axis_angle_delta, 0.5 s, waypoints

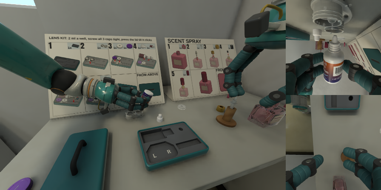R 313 -289 131, -1 0 -100, 100 6 -1, 32, tips 0 -25 145, 12 24 147, -12 24 147. L 467 -95 66, -13 -95 -27, 99 -14 0, 26, tips 0 22 145, 12 -21 146, -12 -21 146. Base. Head -14 26. Camera 194 -23 216, 87 -22 -44, -25 -97 0

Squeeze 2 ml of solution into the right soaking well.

right position: 0.0 0.1 -0.1; rotation: 0.00 0.26 0.96 0.5; gripper: 3.2; thumb: 0.0 -0.1 0.0; index: 0.0 0.0 0.0; middle: 0.0 0.0 0.0
left position: 0.0 0.0 0.0; gripper: 1.1; thumb: 0.0 -1.2 -0.4; index: 0.0 1.0 -0.3; middle: 0.0 0.9 -0.3
base: 0.0 0.0 0.0
head: 0.0 -0.1
